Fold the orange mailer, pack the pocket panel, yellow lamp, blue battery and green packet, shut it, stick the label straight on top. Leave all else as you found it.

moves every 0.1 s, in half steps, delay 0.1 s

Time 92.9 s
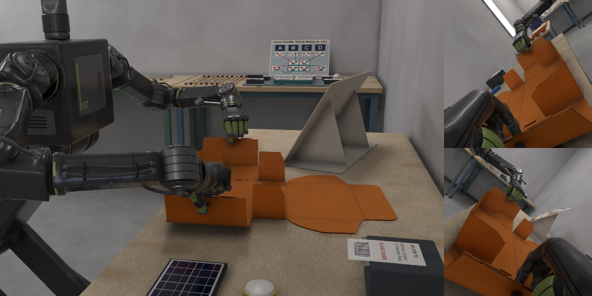C515 R490592482513592537528461588000t516533608i520546606m507544563r490541557l478541551e407554428 L502591596503592461493539592000t517467608i520453606m507456564r491459557l478459551e437563674

R499466531465498512500 L493468471537502502500
R500462540465498512500r500502499 L492462461535500502500r500498499
R503462554463498512500 L491458447537500504500
R505462566463500510500 L491460435537500504500
R506466574465502510500 L490466425535498502500
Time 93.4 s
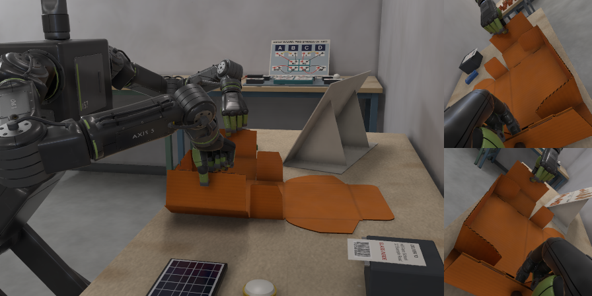C515 R490583491501600504527496596000t516533608i520546606m507545563r490543556l478542551e419548429 L501582587500600495494505600000t516467608i520453606m507455562r490457556l478458551e452558667

R507474580465502510500e595476549 L489474419535498502500t503484487i504518483
R508486586465502510500e599472561 L488486415537498502500
R508498588465502512500 L488496411537498502500
R507504566475500508500 L489502433527500502500
R501502532490500504500 L495504470
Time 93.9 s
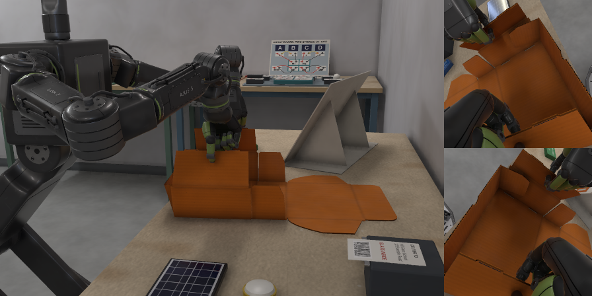C515 R492578512492596471527530592000t515533609i520547607m507545563r490543555l478542551e444542444 L498577566499596529494471595000t516467609i520453607m507455562r490457555l478458551e475554642

R497502509 L497502494
L498502500498498500500
Ri505482483 Li505518482
hold
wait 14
R495502497504500499500t505516489i505483484 L499502504496498501500t504484489i504517484
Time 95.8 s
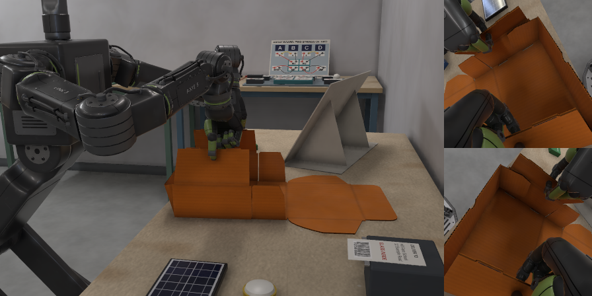C515 R493578514492595469527532591000t515533609i520547607m507545563r490543555l478542551e448541448 L498578565499595532494468595000t516467609i520453607m507455562r490457555l478458551e478553637

R494498477516500497500t502508496i502491492 L500496524482498501500t502492496i502509492
R490492453529500493500t500499500i500500501 L504490548470500501500t500501500i500500501
R488488437535500490500t500497500i500502501 L504488564464500500500t500503500i500498501
R489484431537500490500t500495500i499504501 L505486570463500498500t500505500i499496501
R488480427535500490500t500491498i497517500m500499503r500498502l500499502 L506482574463500498500t500509498i498483500m500501503r500502502l500501502
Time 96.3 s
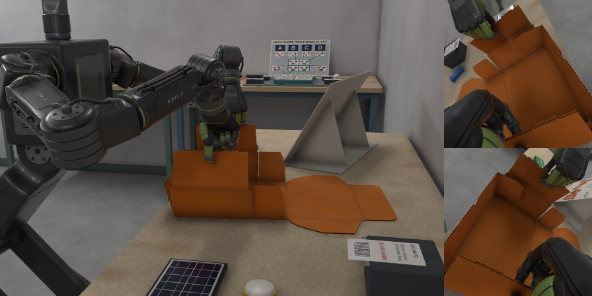C515 R491577504497599489528512595001t515531609i520548607m507545563r490543555l478542551e437543438 L499576574500599511494489599001t516469609i520452608m507455562r490457555l478458551e470556650

R489478423535500490500t500483501i497525500m500498507r500499504l500499503 L507478578464500500500t500517501i497475500m500502507r500501504l500501503
R489474417535500490500t499485502m499500505r500498507l501498506 L508472586465500500500t499515503i497477500m500500507r500503504l501502506
R489470419531500491500t500491502i499513500m499500506l500500504 L508470584467500497500t499509501m500500506r500501506l500501504
R492478449519500495500t500500498i499506500m500500505r500500504l500500502 L504480552479500497500t500499497m499500505r500501503l500500502
R497492482t500504496m500499505r500500502l500500502 L501492518t500496496r500500502l500500502
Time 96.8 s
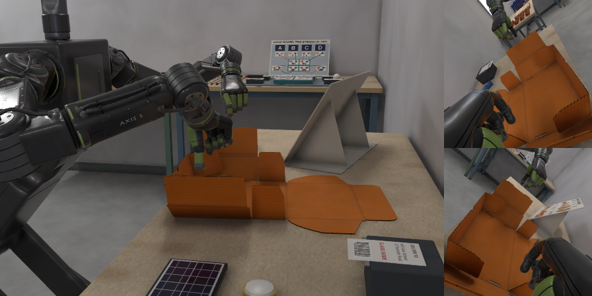C515 R489570484507598519528480594031t515513610i517575608m506544570r490541563l478540556e415545427 L502569594502598479494521598032t515487610i516424608m507456571r490460562l478460556e450555671

Rt501504497r500500502 Lt501496498m500500503r500500502
Lt501498499
Rr500500502l501500501 Lr500500502l501500502
Rr500499501 Lr500500502
R494498501r500499501l500500501 L494498499
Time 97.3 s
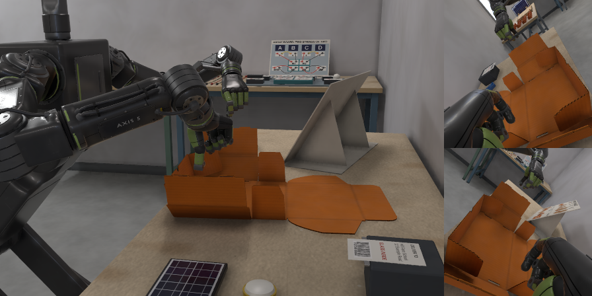C515 R489570483506598520528479594028t516517607i516577607m506543574r490541565l479540558e414545427 L502569595502598478494522597027t516482607i516424608m506456574r490460565l479460559e448554672

L494500499l500501501
Rl500499501
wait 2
Lt500501501i500499502
Lt501505508i500493510m499499511r500500503l501500501
Lt502514515i502482516m498486534r499499525l501503512
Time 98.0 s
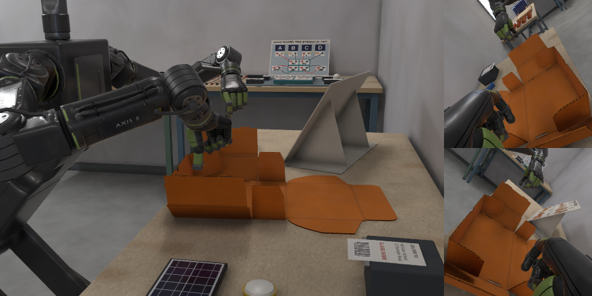C515 R489570483506598520528479594028t516517607i516577607m506543574r490540566l478539560e413544427 L501569595502598478494522597027t516482607i516423608m506456574r490460566l479461560e448554672

Lt500523515i503477513m498463546r496474550l499490537
Lt498523508i504483506m499443536r496448550l493458546
Lt500516501i504493501m500458516r498437527l492438528
Lt498506499i502496499m500476502r501465507l495449505
Lt499502499i501497499m500489499r501484498l499475494
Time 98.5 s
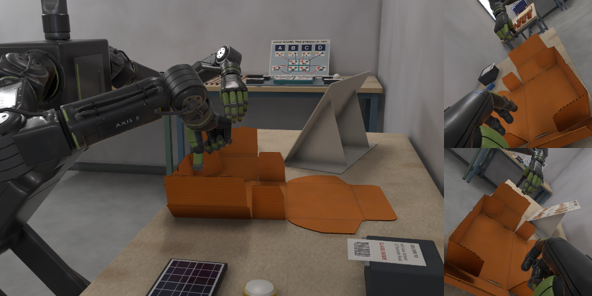C515 R489570483506598520528479594028t516517607i516577607m506543574r490540566l478539560e413544427 L501569595502598478494522597094t516510624i520397625m504405626r486413623l473424609e448554672

Lr500492499l501492496
R500498500 L497498496t499492501i500505501m500506500r500501499l500501500
R522498500498498500500 L488496463504502501500t500482501i500516501m500513500r500511499l500511505
R551496500496498501500 L478496425508504501500t500483501i500515501m500513500r500511500l500523506
R564496498496498501500e563500526 L472498405510504500500t500486500i500511500m500512500r500511500l500522504
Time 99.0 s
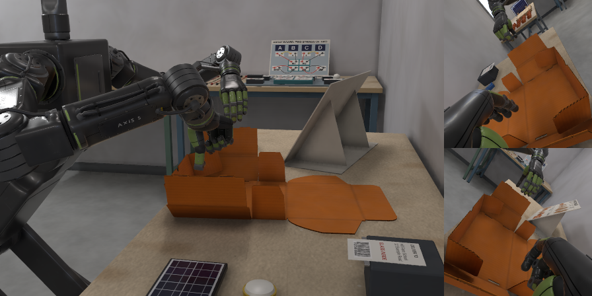C515 R491570483506598520527479594028t516517607i516577607m506543574r490540566l478539560e416545428 L500569592501598479495521598086t515503624i521402626m504403625r487402622l472403606e450555671

R564496498496500501500e563494528 L470502402508500501500t500486500i500511500m500512500r500512500
R563496500494500501500e562496533 L469512406504492499500t500485500i500511500m500512500r500511500l500510499
R561496502494498501500e563492536 L465522410500484498500t500487500i500511500m500512500r500512500l500511500
R562498506494498499500 L466528412498480498500t500491500i500512500m500512500r500512500l500512500
R561502512492498499500 L466532414496478499500t500492500i500512500m500512500r500512500l500505500
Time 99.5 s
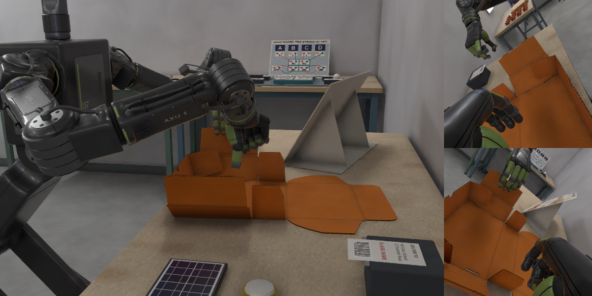C515 R509570483504599516526484595028t516517607i516577607m506543574r490540566l478539560e433544436 L493572566502599486490514598043t515480624i521422626m504422625r487420622l472430609e462560657

R549514527489494498500 L468538416496476499500t500491500i500513500m500512500r500512500l501505500
R533524541489490494500 L471544422496478499500t500491500i500512500m500512500r500512500
R520532551487490492500 L477564445496484501500t500495500i500506500m500505500r500506500
R513534555487490492500 L487584470498492500500t500497500i500504500m500504500r500506500l500501500
R509532557487490492500 L494594489498496498500t500500499i500502500m500501500
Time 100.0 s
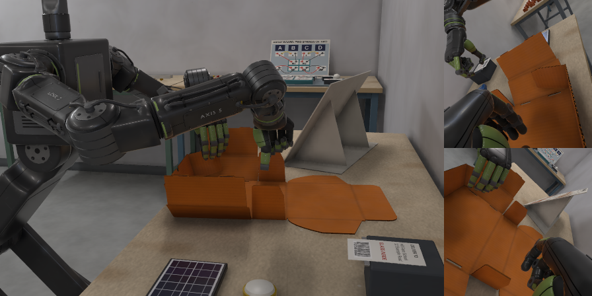C515 R521575490506600507519492598028t516517607i516577607m506543574r490540566l478539560e446544446 L485585545505599484471517594013t515468624i521440626m504439625r487438622l473439609e464571644

R509534553487490494500 L498594500t501492498i500507498m500503499
R508540535491494495500 L499578504t500498500i500503499m500501500
R506546513 L498554502t500492498i500505498m500502499
R504548499 L500528500t499502501i500497501m500500501
R504548497e501516506 L498518500t500499500i500499500m500501500
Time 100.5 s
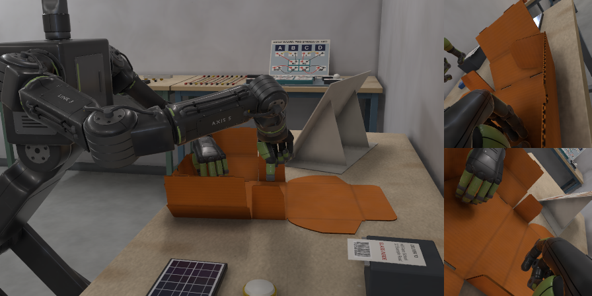C515 R524586501511599498512501599028t516517607i516577607m506543574r490540566l478539560e450548452 L485606543506598482470519594003t516462623i521445624m504442625r487441622l473439609e455580645

R506550497e501514506 L500514498502500502500t500496499i500502499m500502499
R506546497 Lt501494498i500505498m500503498
R504528499 L500514498t500496499m500502499
R500510500 Lt500499500i500503499
Lt500501501i500501500m500499501
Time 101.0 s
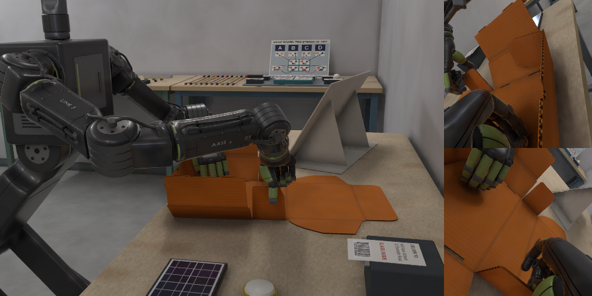C515 R525598501511599498513501599028t516517607i516577607m506543574r490540566l478539560e450552454 L485606543506598483470518594000t516456620i521446624m504444624r487441622l473439609e455580645

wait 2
Lt500502501
R500498498
R502496498 Lt500503502
hold
R500498500 Li499500500
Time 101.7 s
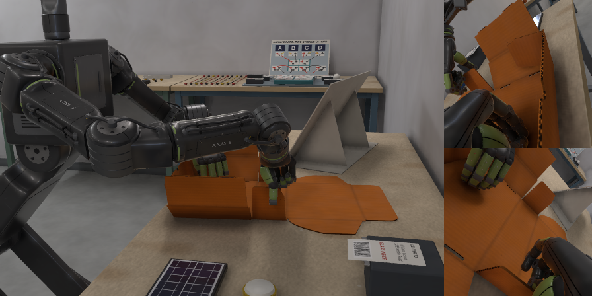C515 R525598500511599498513501599028t516517607i516577607m506543574r490540566l478539560e450552454 L485606543506598483470518594000t516456621i521445624m504444624r487441622l473439609e455580645

Lt500504502
hold
Rt501505500i501495500 Lt499506502i501500500m500499500
hold
Ri501495500
Rt500502500i500495500 Lt500505502i500501500
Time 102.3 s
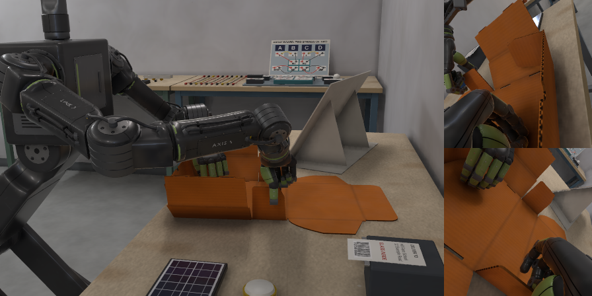C515 R526598500511599498513500599021t517521607i517572607m506543574r490540566l478539560e450552454 L485606543506598483470518594000t516456621i521444625m504443625r487441622l473439609e455580645

Ri500495500 Lt500503502m500501500
Rt500501500i500495500 Lt500502501i499502499
Rt500496500i501495500
Ri501495500 Lt500503502
Ri501495500 Lt500504502i500501500
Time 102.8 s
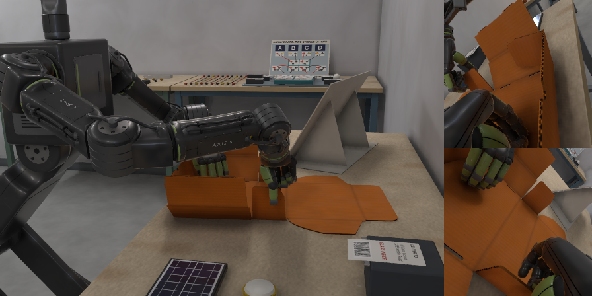C515 R526598500511599498513500599018t517521607i518565608m506543574r490540566l478539560e450552454 L485606543506598483470518594000t516456621i521445624m504444625r487441622l473439609e455580645

Ri500495500 Lt500503502
Ri500495500 Lt499510504i500497501m500498501
Ri500495500 Lt499512504
Ri501495500 Lt499513504
Ri501495500 Lt498515504
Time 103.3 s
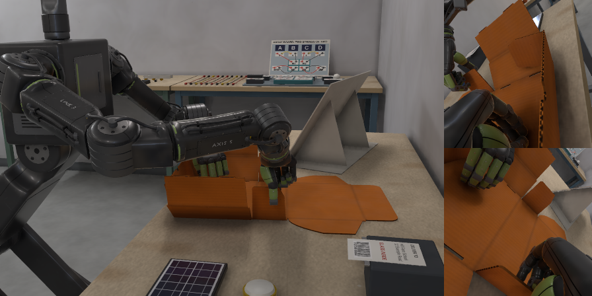C515 R526598500511599498513500599016t517519607i518557608m506543574r490540566l478539560e450552454 L485606543506598483470518594000t516456622i521442625m504442625r487441622l473439609e455580645

Ri501495500 L496514503t498516505
Rt500502499i500499499 Lt498517505
Rt501510498i501494496m500500498r500500498l501501498 Lt498518505
Rt500505500i500498500m500501500r500501500l501500500 Lt498519504
Rt501504500m500500501r500500501 Lt499521504
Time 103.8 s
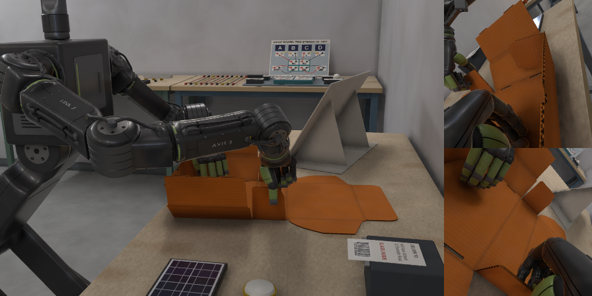C515 R526598500511599498513500599007t517524606i520551606m506543573r490540565l479539559e450552454 L485606543506598482470519594001t515458623i521441625m504442626r487441622l473439609e455580645

Rt500503501r500500501l500500501 Lt499522504
Rt501504500 Lt499523504
Rt500505500 Lt499523504
Rt500505500 Lt499524504
Rt500505500 Lt499525504
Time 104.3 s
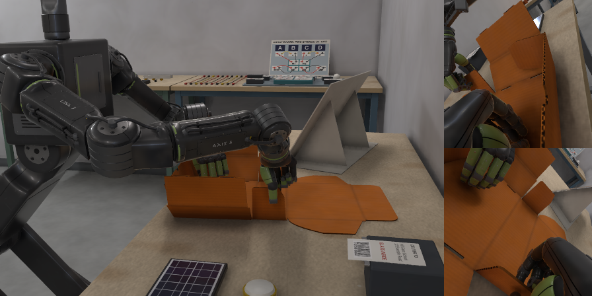C515 R526598500511599498513500599002t518530606i519551608m506543574r490540566l479539559e450552454 L485605542506598482470519593003t515460623i521441625m504442626r487441622l473439609e456580645

Rt500505500 Lt498526504
Rt500505500 Lt498527503
Rt501505497i501495497m500500499r500500499 Lt499528503
Rt501511493i502488492m500500497r500500497l500500498 Lt499528503
Rt502518488i504482486 Lt499529504
Rt502519488i504482485m500500497r500500497l501500497
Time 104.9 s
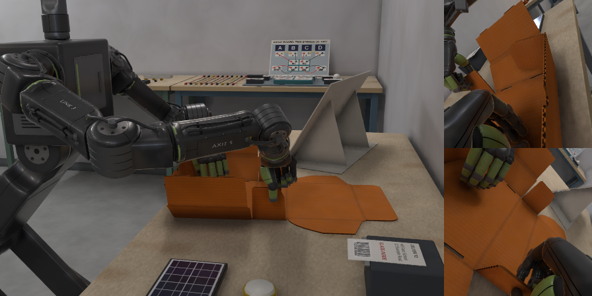C515 R526598500511599498513500599000t518536606i520551608m506543572r490540564l479539558e450552454 L485605542506598482470519593005t515462623i521441625m504442626r487441622l473439609e456580645

Rt502520488i504481485m500500497r500500497 Lt499529504
R496496501m500500497r500500497l501501498 Lt499529503
R474484512493504495500m500500497r500500497l500500498 L496524511t499529503
R448472527484508488500m500500497r500500497l500500498 L495530509t498529503
R446474531477512485500
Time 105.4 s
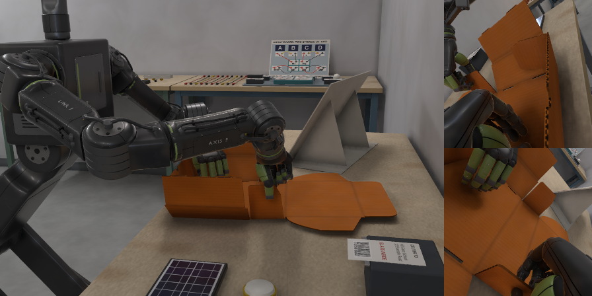C515 R522597502514599495514503599000t517536607i520549608m506544569r490540560l479540555e448552452 L485605542506598482470519593008t517465624i521441625m504442626r487441622l473439609e456580645

R458486531475516486500t504521486m500500497r500501497l500501498
R473492531475520486500 L500532510t496526502
R477496530477522485500 Lt495524502
R475498530481524483500t505522485i504484486m500500497r499501499l500501498 Lt494523502
R472500529485526482500 Lt493521501
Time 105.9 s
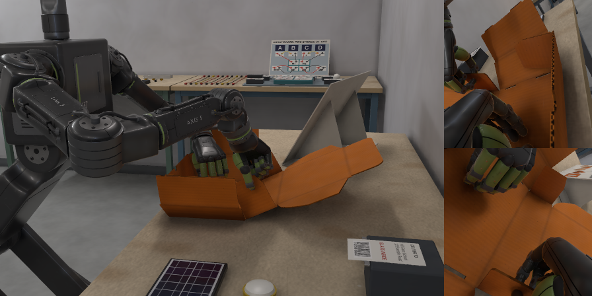C515 R515594507525592469532522592000t515534608i520547607m506546567r490541557l479541552e444549446 L485605542506598482470519594011t518468625i521441625m504442626r487441622l473439609e456580644

R472502527489528480500 Lt492521501
R474506527493528479500t506523484i504485487r500502499 Lt491520501
R472510525500528478500 Lt491519502
R471512523506526477500 Lt491518502
R478512516508516485500
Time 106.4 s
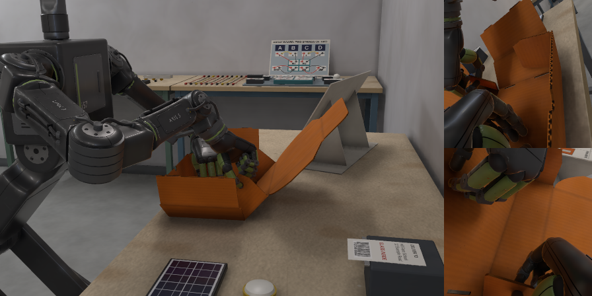C515 R509594511533583455559519579000t515534608i520547607m506548565r490543556l478541551e443553447 L484605542505598482470519594010t517467624i521441625m504442626r487441622l473439609e456580644

R489508510 Lt491517503
Lt491517503
Lt491516503
R497506507500500500500
R489510508494506499500 Lt491516502
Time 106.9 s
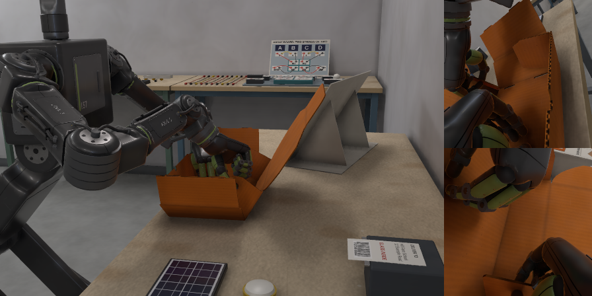C515 R507595512535582455563514576000t516534608i520547608m506548564r490543556l478541551e442556447 L484605542505598482470519594008t516465624i521441625m504442626r487441622l473439609e456580644

R478516512488512498500
R474522512495514493500t506523483m500498499e504518514
R478524512506514487500e488524502
R485518507508510489500 Lt490516502
hold
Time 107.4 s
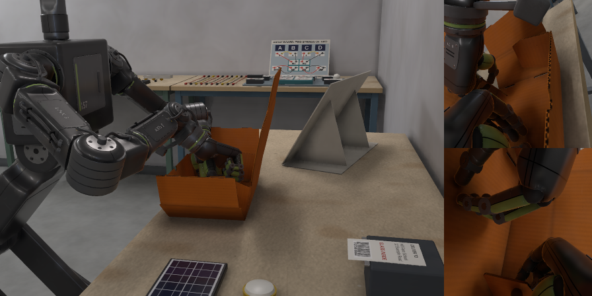C515 R502598514537578450572510569000t517535607i520549608m506546563r490543556l478541551e442559450 L484605543505598482470519594007t516464624i521441625m504442626r487441622l473439609e456580644

R498508502
hold
L505526507t490521501i500495500m500494500r500494500l500495500
L504492512502506500500t490536499i500483500m500487499r500485500l500487500
L503448518502514500500t491540498i500483500m500487499l500487500
L506412523500516500500t497532497m500488500r500490500l500489500
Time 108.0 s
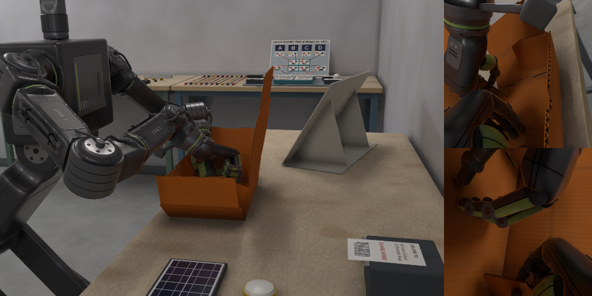C515 R502598514538578451573508568000t517535607i520549607m506546563r490543556l478541551e441560449 L484604543505598483471517594025t510475625i521435626m504436625r487435622l473434610e456579645

L509400529500516500500t506496500r500494500l500493500
L512404537500518500500t507483502
L520410545500518500500t506481501
L524414551500518500500t503490500
L525416555500516500500
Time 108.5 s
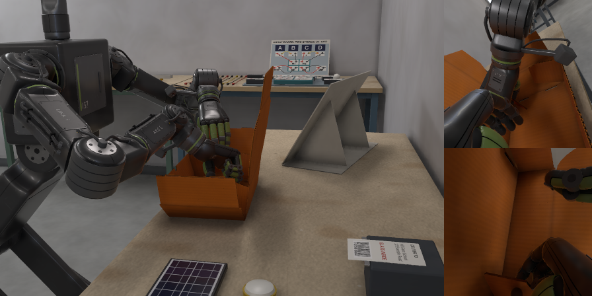C515 R502598514537578450573508568000t517535607i520549607m506546563r490543556l478541551e441560450 L488580552502598483487518598048t513487625i521423626m504424625r487423622l472421610e464565651

Ri504484488 L525434569496514501500
L526458585490514500500
L524476595488512500500
L522486600486510500500
L522492600486508502500
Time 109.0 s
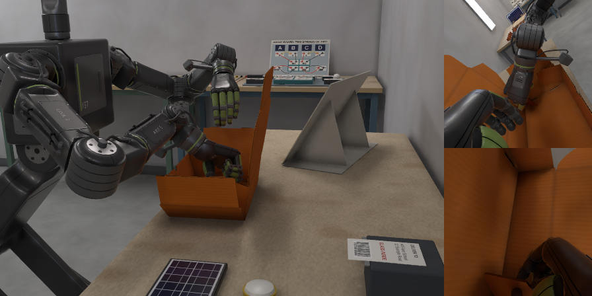C515 R502598514537578450573508568000t517535607i520549607m506546563r490543556l478541551e441560449 L495565573500597476500524597044t515483624i521423626m504424625r487423622l472421610e459556662

L524498599486508502500
L524514595484506501500
L523534592482504501500
L522552584480502501500
L520566572478502502500
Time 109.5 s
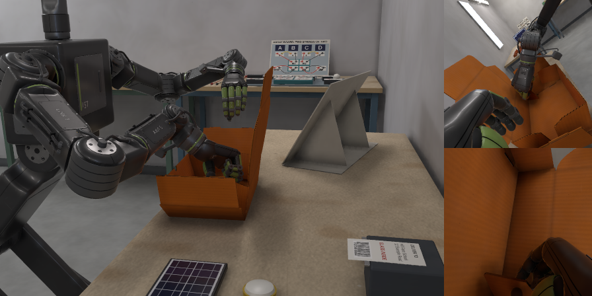C515 R502598514537578450573508568000t517535607i520549608m506546563r490543556l478541551e441560449 L502567599498592460506540592044t515483624i521423626m504424625r487423622l472421610e446555673

L510580539474502502500e477534496
L501586504470500503500
L494554461478500502500
L488510425490502500500
L490478411494506501500
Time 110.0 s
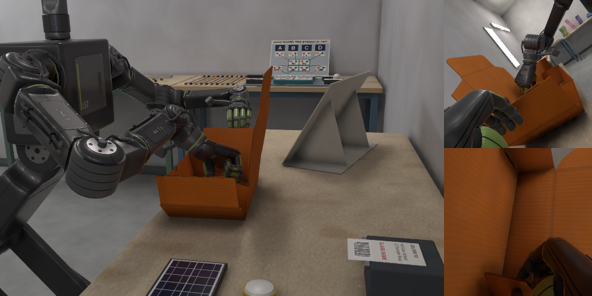C515 R502598514537578450573509568000t518535607i520549608m506546563r490543556l478541551e441560449 L504586605496579439505561579044t515483624i521423626m504424625r487423622l472421610e440566671

L494466412492508501500
L496468414492510501500
L496476414496510501500e539512463
L495490420508508499500
L492506428517504495500
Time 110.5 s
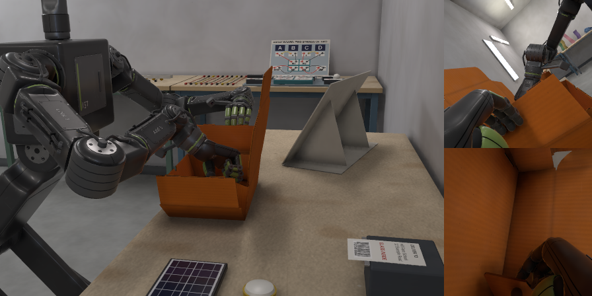C515 R502598514537578450573509568000t518535607i520549608m506546563r490543556l478541551e441560450 L502579581490575435511566575044t515483624i521424625m504424625r487423622l472421610e448571662

L491518447525502494500
L495522468532500495500i501500500
L497520480536500494500
L496522487535500492500
L496522488535500492500
